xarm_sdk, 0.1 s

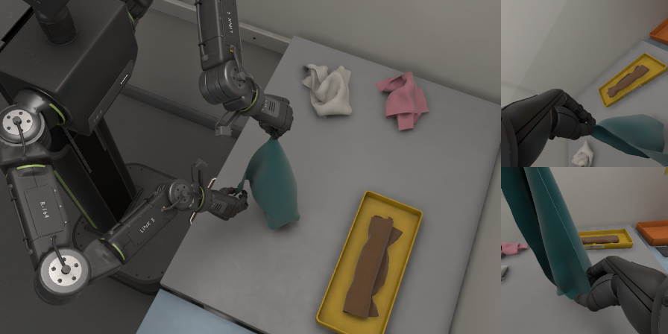R 471 -39 982, 2 72 -70, 97 -18 -16, 5, tips 13 31 104, 20 48 106, 5 48 105, -8 33 56, -18 32 50. L 536 17 1229, -5 17 -98, -96 -27 0, 0, tips 12 -33 105, 21 -40 105, 4 -39 105, -9 -36 47, -18 -35 43. Base. Camera 737 -531 2172, -20 42 -88, 91 42 -1
right.set_servo_cartesian([471.5, -38.9, 982.0, -167.4, -44.3, 70.7])
right.set_gripper_position(48)
right.move_thumb(12.5, 30.6, 104.4)
right.move_index(20.3, 47.7, 105.7)
right.move_middle(5.1, 47.9, 105.4)
right.move_ring(-8.2, 33.4, 55.7)
right.move_little(-17.5, 32.4, 50.2)
left.set_servo_cartesian([536.5, 17.2, 1229.1, 179.9, 10.3, -74.5])
left.set_gripper_position(0)
left.move_thumb(12.4, -33.3, 105.2)
left.move_index(21.5, -39.7, 104.8)
left.move_middle(4.4, -38.5, 105.4)
left.move_ring(-8.9, -36.0, 47.0)
left.move_little(-18.3, -34.8, 42.9)
base.move(0.0, 0.0, 0.0)

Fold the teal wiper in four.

right.set_gripper_position(47)
right.move_thumb(12.2, 30.6, 104.4)
right.move_index(20.3, 47.6, 105.7)
right.move_middle(5.1, 48.3, 105.5)
right.move_ring(-8.2, 33.9, 55.4)
right.move_little(-17.3, 32.3, 50.2)
left.set_servo_cartesian([536.5, 17.4, 1229.1, 179.9, 10.3, -74.5])
left.set_gripper_position(2)
left.move_thumb(13.2, -45.5, 101.0)
left.move_index(18.7, -34.1, 102.9)
left.move_middle(4.3, -33.5, 102.7)
left.move_ring(-9.1, -36.2, 46.7)
left.move_little(-17.9, -34.8, 42.9)
base.move(-0.1, 0.0, 0.0)
